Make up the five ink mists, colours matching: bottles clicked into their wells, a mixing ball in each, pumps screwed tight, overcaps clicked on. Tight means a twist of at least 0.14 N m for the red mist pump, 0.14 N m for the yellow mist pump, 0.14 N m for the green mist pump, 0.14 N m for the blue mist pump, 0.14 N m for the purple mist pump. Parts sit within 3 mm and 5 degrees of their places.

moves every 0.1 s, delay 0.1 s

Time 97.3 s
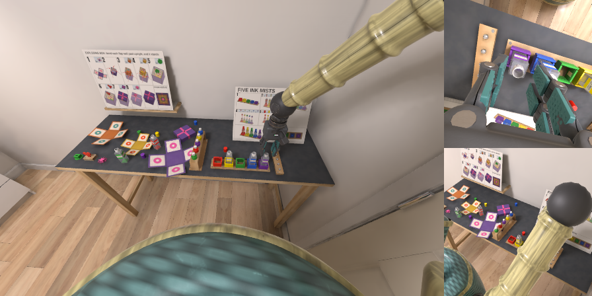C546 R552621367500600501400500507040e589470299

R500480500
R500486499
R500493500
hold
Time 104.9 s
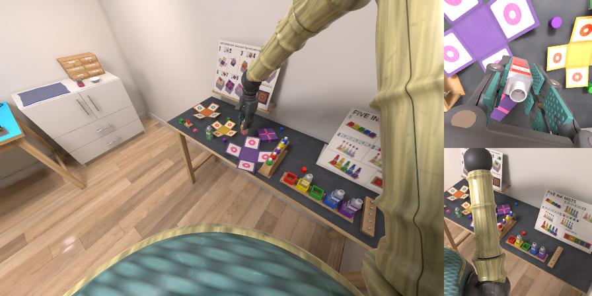C546 R533617409500600501453499588029e554481319

R531485458499493500500
R532488458499493500500e529477468
R532489457499493499500e529480468
R532491457499493499500e528481468
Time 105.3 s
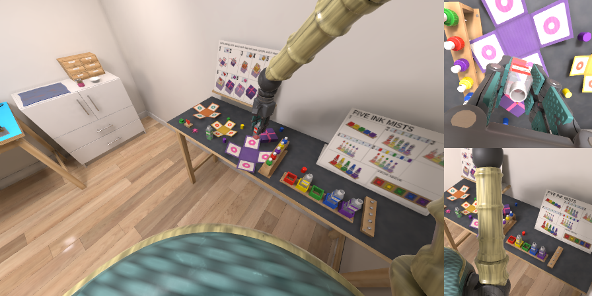C546 R546611391499600501444499583029e566469306

R532494457499493500500
R533497457499493500500
R533500457500493500500
R533503457499493499500
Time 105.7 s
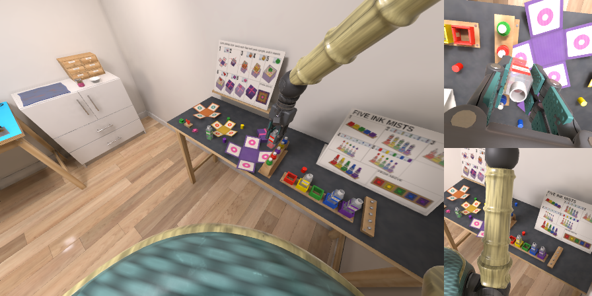C546 R560608373499600500435499576029e578462292

R532508458499492499500
R530514460499492499500e525497481
R526522465499493500500e522502491
R521528473500494500500e514506503
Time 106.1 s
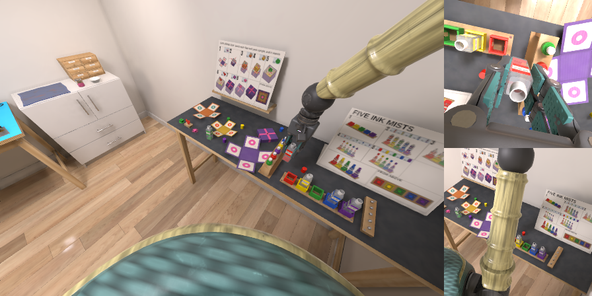C546 R573611355500600500427500568029e589459281

R513530483500496499500e505508513
R506527491500498499500e499509518
R502519497
R501511499
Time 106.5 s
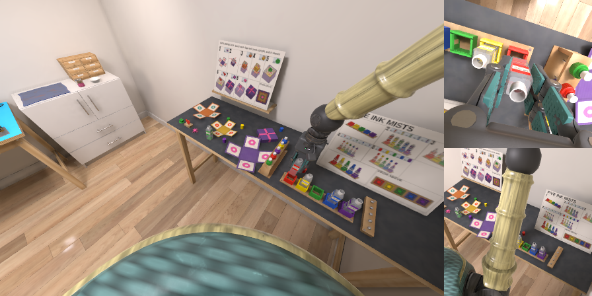C546 R580623346500600500423500563029e593462285

R500505499
hold
hold
hold
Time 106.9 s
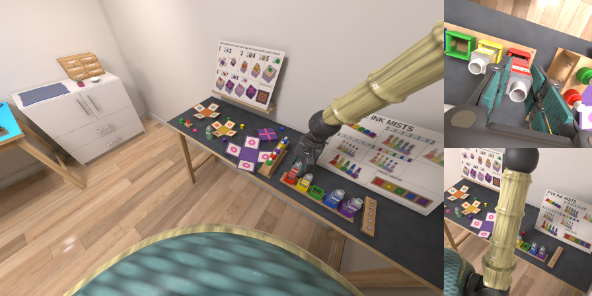C546 R580626346500600500423500563029e592463288

hold
hold
R499499501
hold
hold
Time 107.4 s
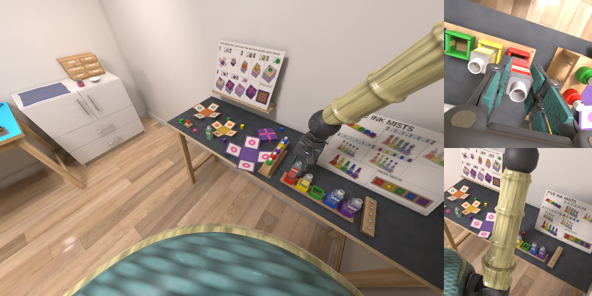C546 R580626346500600500423500563029e592463288

hold
R500505499
R500510498
R500516499
R500519500
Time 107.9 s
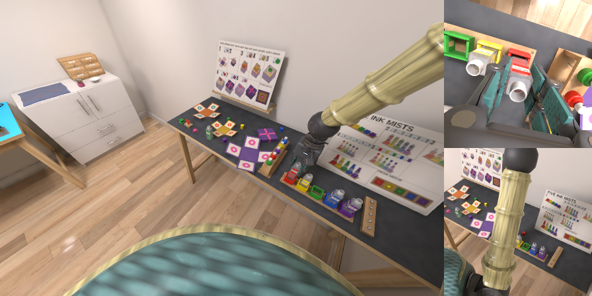C546 R580628346500600500423500563029e591464289

R500517500
R500512500
R499509499
R499509500
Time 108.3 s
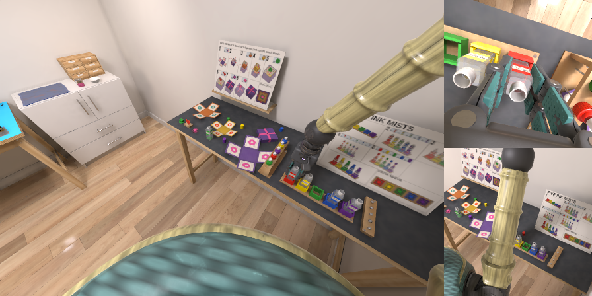C546 R580635346500600500423500563029e590468296

R499511500
R499513500
hold
hold
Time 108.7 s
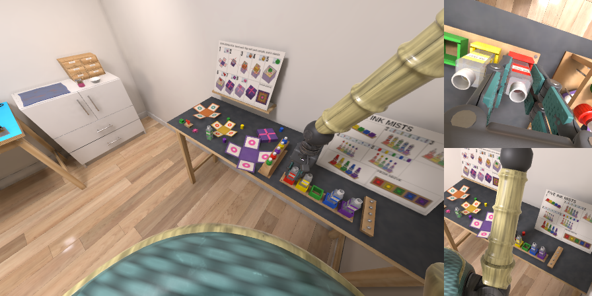C546 R580636346500600501422500563030e589468298

hold
R499505500
R499499499
R499498499
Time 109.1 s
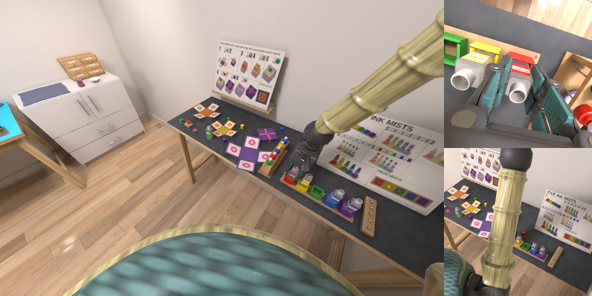C546 R580636346500600501422500563029e589468297

hold
hold
R499498500499501501511
hold
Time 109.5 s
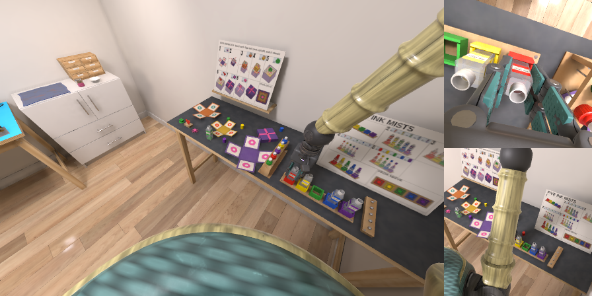C546 R580636346500600501422500563029e588468296

hold
hold
hold
hold
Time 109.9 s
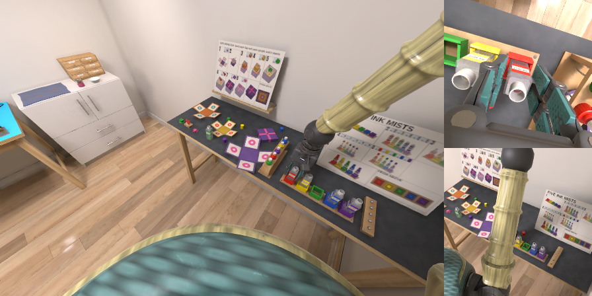C546 R580635346500600500423500564040e590468296

R500493499
R500484499
R500473500e506487475
R498467501e507485470
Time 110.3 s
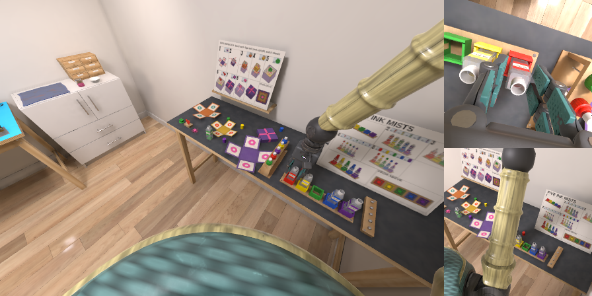C546 R580631346500600500423500564040e590466293

R493471505e503488477
R485480510500499500500e496493491
R473489520500498500500e487499507
R462494529500498500500e479503518
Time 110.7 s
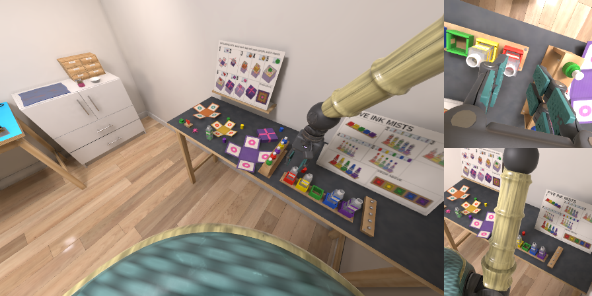C546 R576620349500600500422500563040e591461284

R455497533500497500500e476507524
R454499534500497500500e475509525
R454500534500498500500e475510525
R454500534500498501505
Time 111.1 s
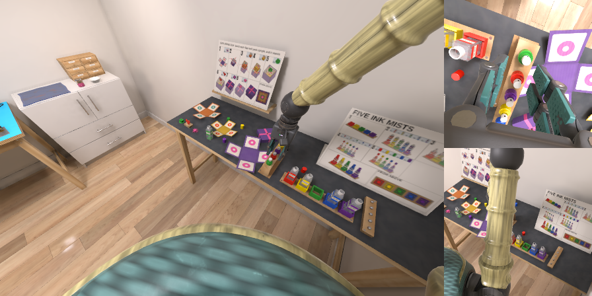C546 R557619363500600500420501560040e581463293

R454501535501497501500
R454502534501498501506
R454502534500498500500
R454501534500498500504e475516524
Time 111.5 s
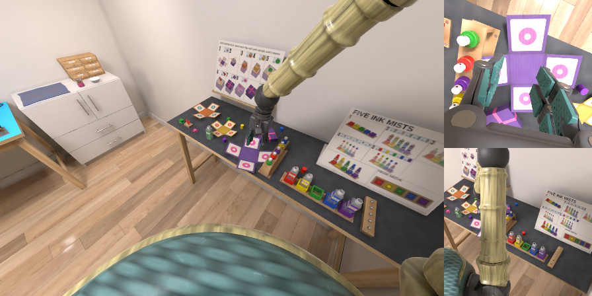C546 R537619377500600500418500557050e569469304

R454502534501498501500
R455503534501498501500
R455503534501498500500
R454503533501498500500
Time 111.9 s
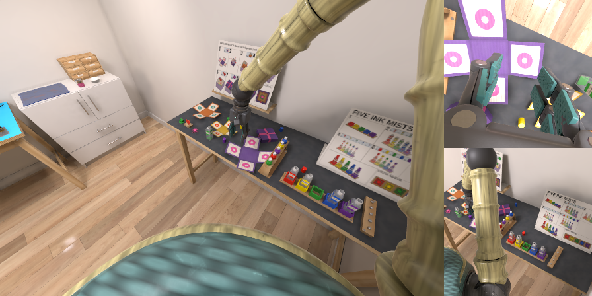C546 R518620392500600499416501555054e557476314

R454503534501497501500e476523522
R455503534e478526522
R456503534500498501500
R456504533500497500500
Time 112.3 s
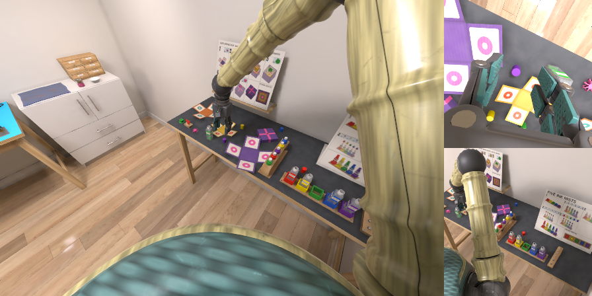C546 R498621407500600499415500552054e545486324

R459503529501497500500e485529521
R465503525501497500500e493528520
R478502519e497521514
R486502511e499514509
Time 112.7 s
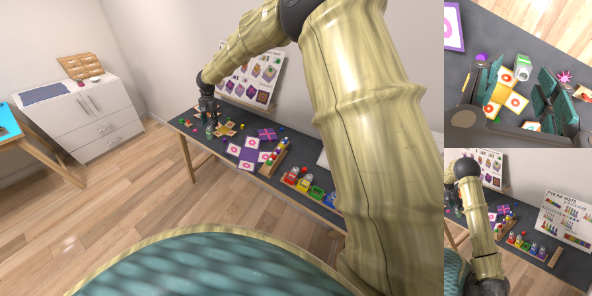C546 R482623418500600499412501548054e537499333

R493500505
hold
hold
hold
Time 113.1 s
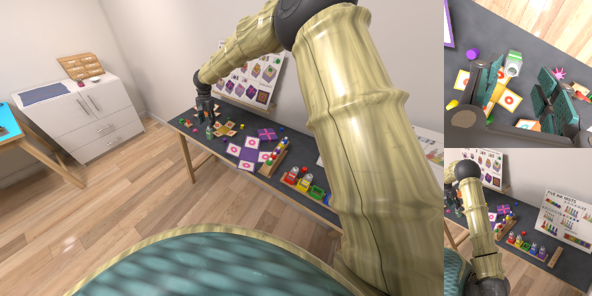C546 R479623421500600499412500548054e537503335

hold
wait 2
R501500499
hold
hold
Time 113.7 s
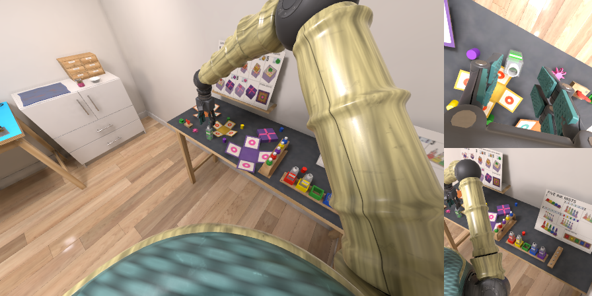C546 R480623420500600500412500548054e537503335

hold
R501505499
R502510498
R504517498
R504522498500499500500
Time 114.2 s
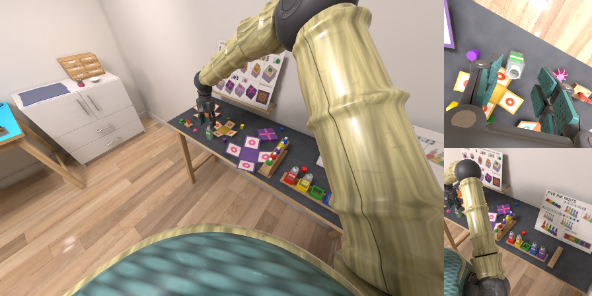C546 R480625420500600500412500548054e537503335

R503524498
R501522499e507514509
R500516500e511513509
R500510500e509508505
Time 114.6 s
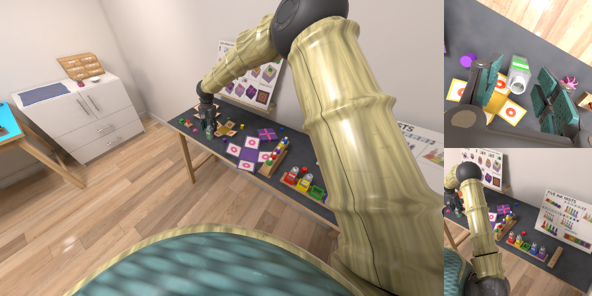C546 R481635419500600499412500547054e538508339

Re505503502
hold
hold
R501500500500500500460
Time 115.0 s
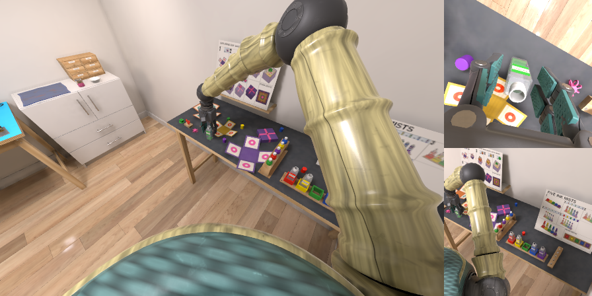C546 R481637419500600500412500547054e541511340

R500500500500500500460
R500500500500500500460
R500500500500500500464
R500500500
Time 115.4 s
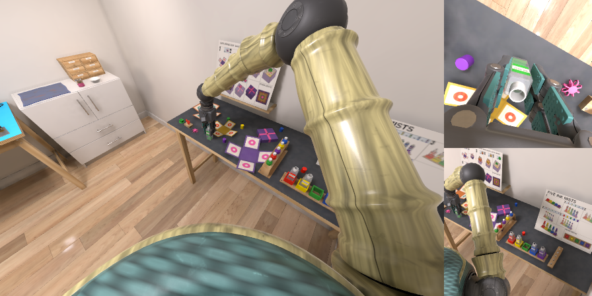C546 R481637419500600500412500547029e541511340

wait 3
R500493500
R500486500
R500476499
R501471498
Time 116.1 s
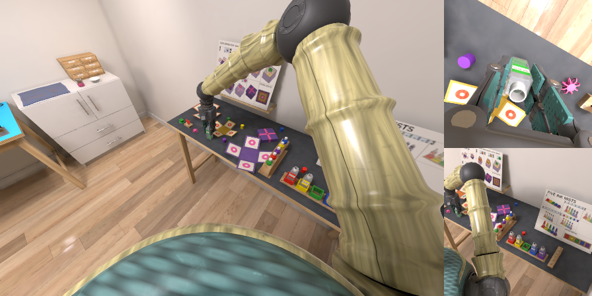C546 R481635419500600500412500547029e541509339

R509473493
R519478485500501500500
R531482477500502500500e528472483
R539483471500502500500
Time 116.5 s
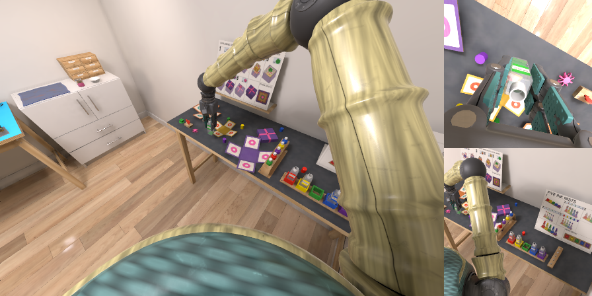C546 R486624416500600500412500548029e545500334

R543485468499502500500
R544486467499502500500
R543488466499502500500
R544489466499503500500e533475474
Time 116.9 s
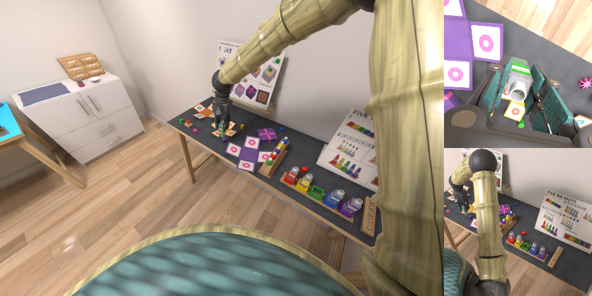C546 R503617403500600501414499550029e558486324

R545490467e534478474
R545490467499502499500e533479473
R545491466499502499500
R544492466
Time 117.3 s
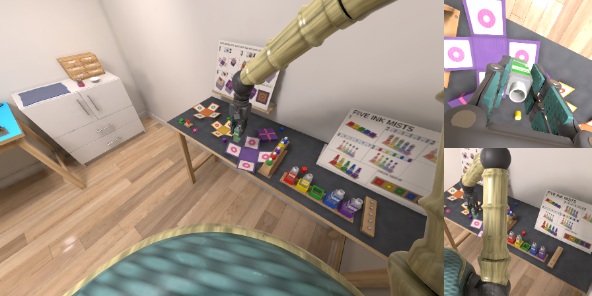C546 R522613389500600501415499553029e572476312

R545493466499502500500
R545493467e532486468
R545493467499502499500e532487467
R545494466e530488467
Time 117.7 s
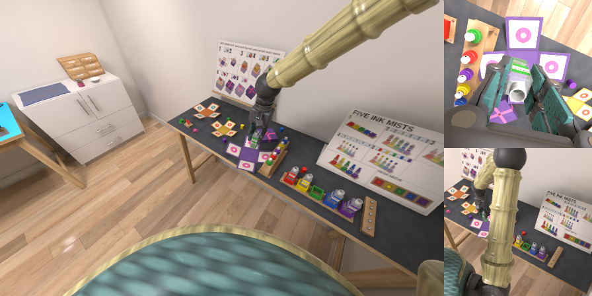C546 R541609374499600500417499555029e586468299

R545495466500502499500e529489466
R545496466
R545496466499502500500
R545497466499502500500
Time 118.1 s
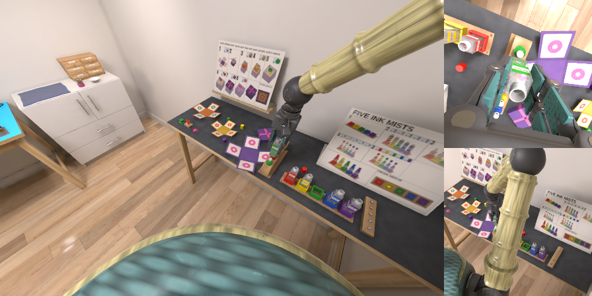C546 R560607360499600501418499557029e599464284

R545499467499502499500e527496463
R545500467499502499500e526498463
R545502467499502499500e524499463
R545504467500502499500e522500465
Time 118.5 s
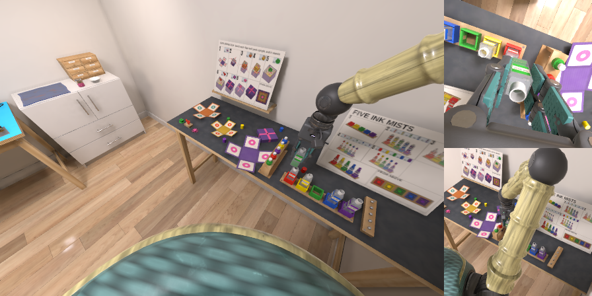C546 R579606345499600500420499560029e611462267

R544508467500502498500e520501469
R541513470499503499500e517503476
R531522478499502499500e510505494
R519529486e504506512
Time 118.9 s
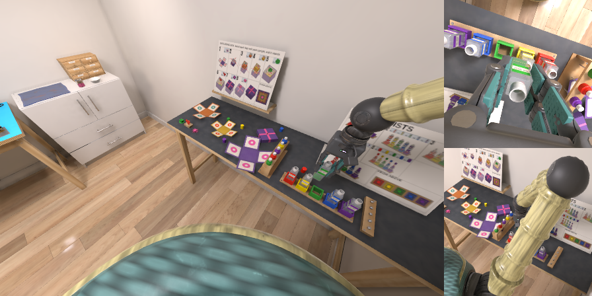C546 R597610332499600501422499562029e621464253

R509531495e498505525
R503529499e495506529
R500522500e495505524
R500513500e496503515
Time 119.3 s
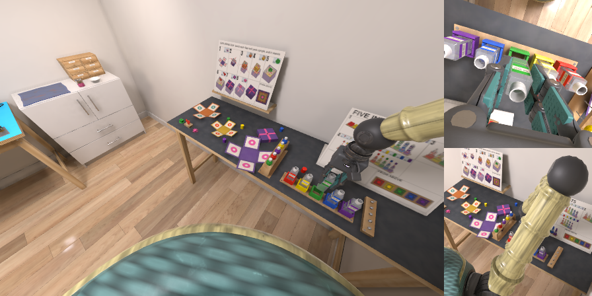C546 R602623328500600500422500563029e622466261

R500505499e498501506
Re500500502
hold
R499500501
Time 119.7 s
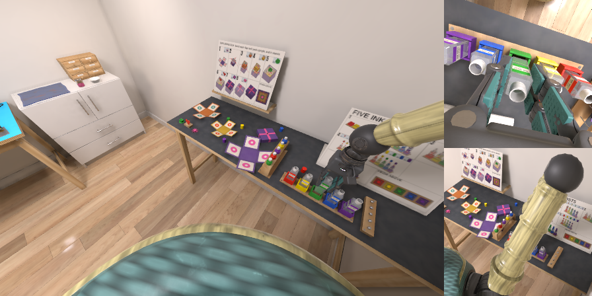C546 R603626328500600500422500563029e621467265

R499501501
R500504500500501500500
R500509500
R499515500
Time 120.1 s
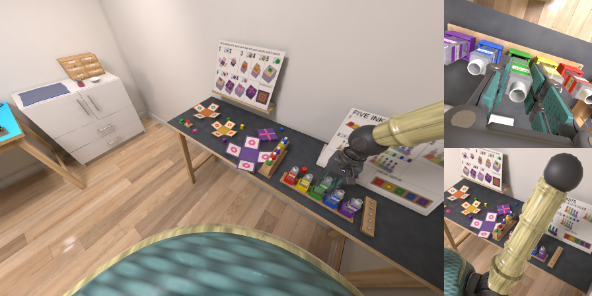C546 R602627328500600500422500563029e621467267

R499518500e496507520
R499516500
R500512500
R500510500
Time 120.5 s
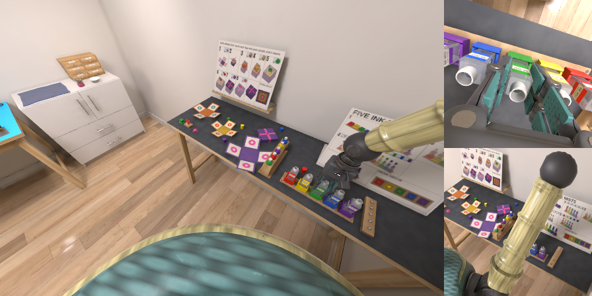C546 R602634328500600500423500563029e620470274

R499509500
R499511500
R499513500
R500514500
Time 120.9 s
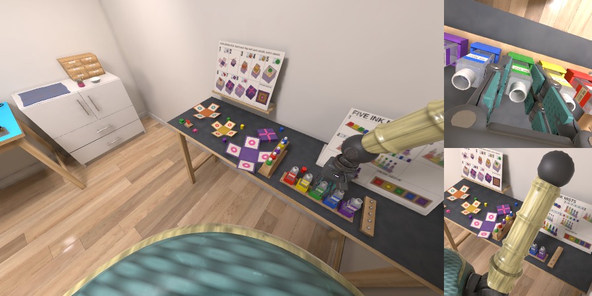C546 R603636328500600500422500563029e619470277

R499513501
hold
R500511500
R500510500
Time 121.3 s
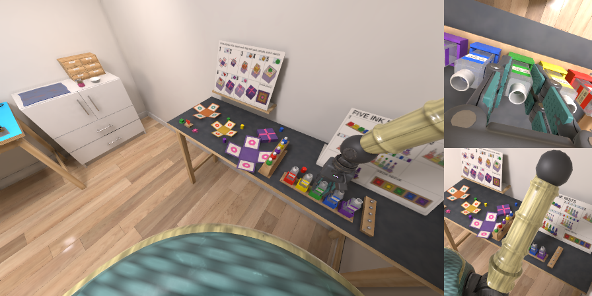C546 R603636328501600500422501563030e618470278

R499505500
R499500500
R499498500
hold
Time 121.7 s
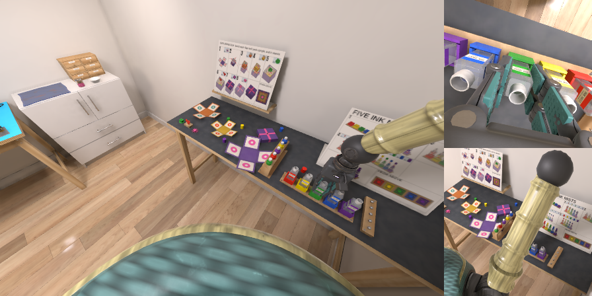C546 R602636328500600500422500563029e618470277

hold
R499498500500500501511
hold
hold
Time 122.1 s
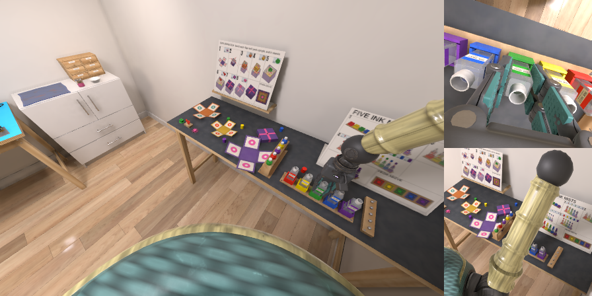C546 R602636328500600500422500563033e618470277

hold
hold
hold
Re493498504
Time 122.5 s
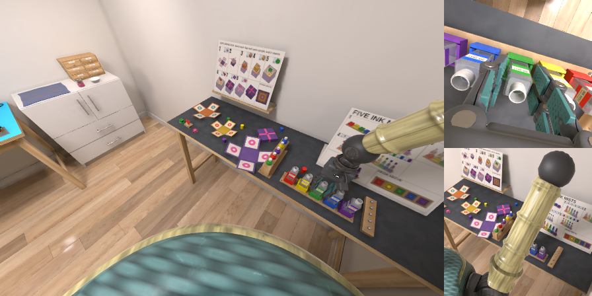C546 R602636328499600500422500563040e619470276

Re480493510
Re471491514
Re470492515
Re472493514
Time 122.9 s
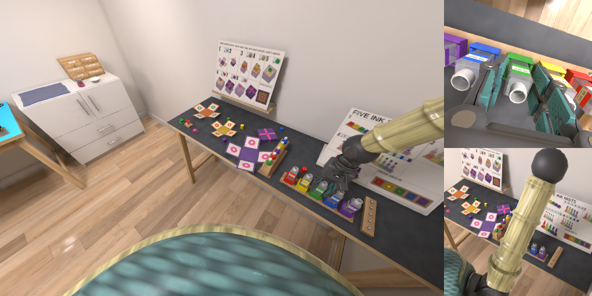C546 R602636328499600500422499563040e612468279

Re475495512
Re477496511
Re478497510
Re479497510
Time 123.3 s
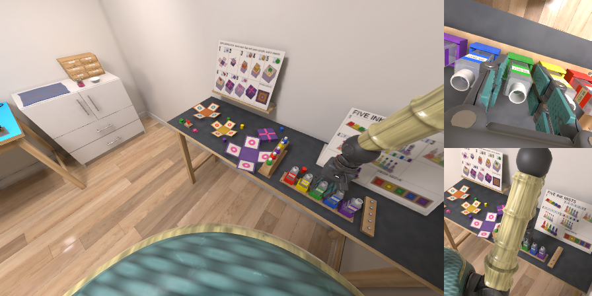C546 R602636328499600500422499563040e601465285

Re481498509
R500500500e482499509
Re482499509
Re482499509
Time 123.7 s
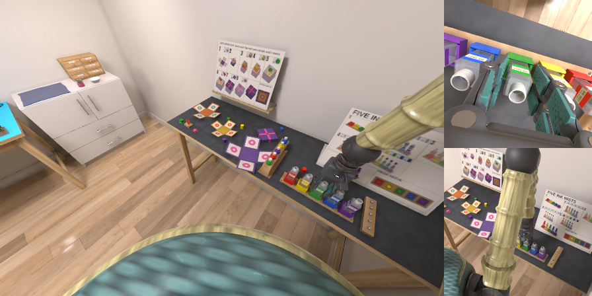C546 R602636328499600500422499563040e592464289

hold
Re490500505
hold
hold
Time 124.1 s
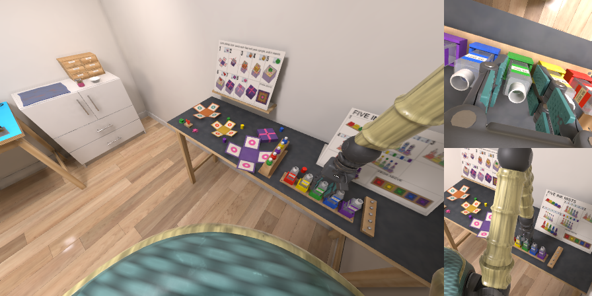C546 R602636328499600500422499563040e587464291

R499499500
R500494500
R500487500
R499476500e490486478
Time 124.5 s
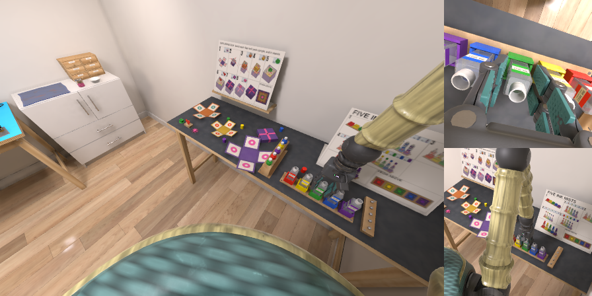C546 R602635328499600500422499563040e585463291

R501467499e488481470
R510466498e493483468
R521473497e503488473
R535486495e517497482
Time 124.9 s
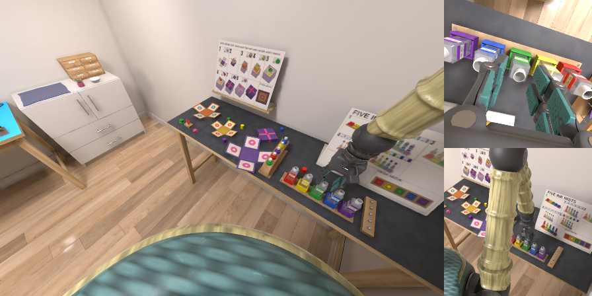C546 R604622328500600501422499563040e582456280

R546497494499500500496e528503491
R551506494e534509497
R551511494500500499494e535512500
R550514493e535514502
